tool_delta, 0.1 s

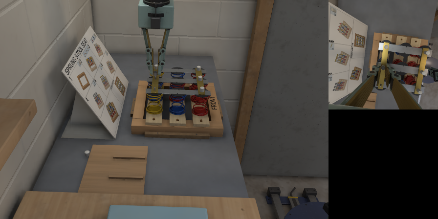R -20 538 1108, -1 100 0, 100 1 -2, 14. Base. Camera 1575, 1 55 84, 100 -2 0

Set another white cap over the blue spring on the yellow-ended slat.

R499500502500500500486 B500500500
